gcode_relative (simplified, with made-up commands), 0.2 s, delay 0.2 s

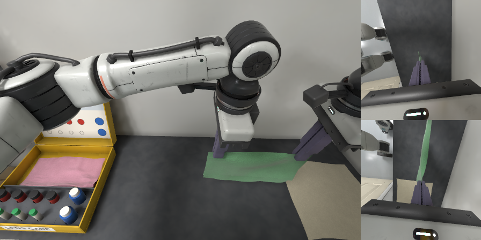R 432 -273 211, 14 0 -99, 99 2 14, 2. L 430 -75 211, 14 0 -99, 99 2 14, 2. Base. Head 3 41. Camera 154 4 552, 75 4 -66, 5 -100 0

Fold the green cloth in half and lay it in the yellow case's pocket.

T1 G91 G1 X0.0 Y0.0 Z0.0 A0.0 B0.0 C0.0 S0.4
T2 G91 G1 X0.0 Y0.0 Z0.0 A0.0 B0.0 C0.0 S1.0
M100 (base) 0.0 0.0 0.2
